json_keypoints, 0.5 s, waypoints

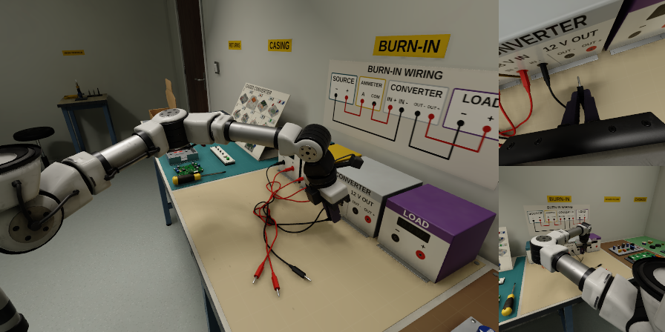R 820 -261 58, 33 -13 -93, -33 -94 1, 10. Base. Camera 307 -539 466, 58 69 -43, 76 -65 -2
{"arm": {"points": [779.8, -245.2, 170.3, 824.8, -247.0, 58.0, 814.9, -275.0, 58.4]}, "base": [0.0, 0.0, 0.000]}

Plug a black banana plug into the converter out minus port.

{"arm": {"points": [796.6, -251.9, 163.4, 841.3, -255.4, 51.6, 836.0, -274.8, 51.9]}}
